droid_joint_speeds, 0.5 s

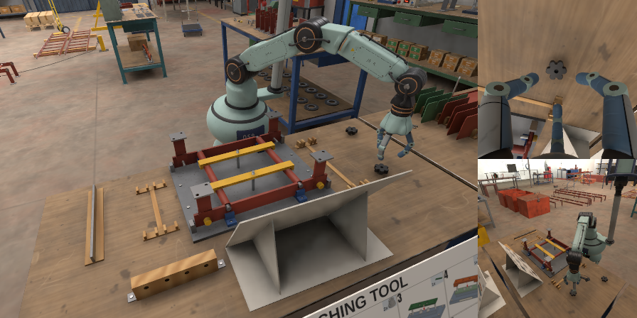R joints -28 49 56 -4 68 40, 566 303 101, 0 -1 -100, 98 -18 0, 67, tips 0 -42 147, 36 20 146, -36 21 146. Torso joints 279. Base. Camera 1143 -460 676, -76 28 -58, 37 93 -4

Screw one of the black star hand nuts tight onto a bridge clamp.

[0.00, 0.09, 0.01, -0.01, -0.10, 0.01, 0.53, 0.000, 0.000, 0.000, 0.000, 0.000, 0.000, 0.000, 0.000, 0.000, 0.000, 0.000, 0.000, 0.000]
